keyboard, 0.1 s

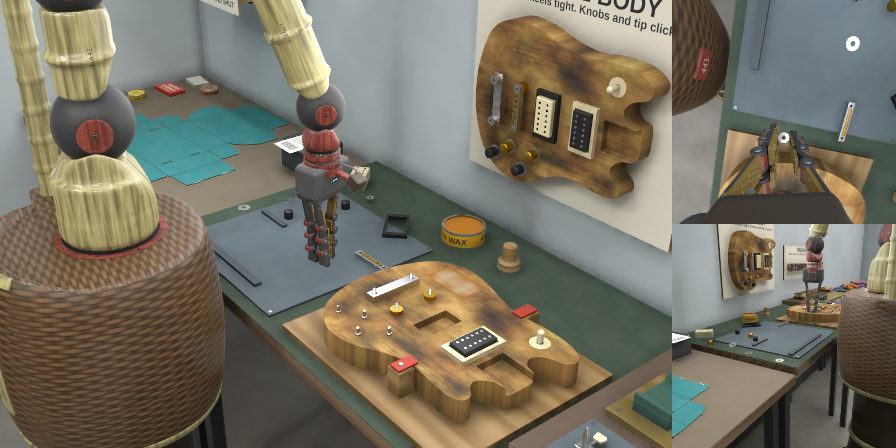R -37 774 1334, -1 100 1, 64 -1 77, 15. Base. Camera 1695, -1 47 88, 100 2 0

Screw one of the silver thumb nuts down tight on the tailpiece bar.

> d17 r4 s20 q5 x15
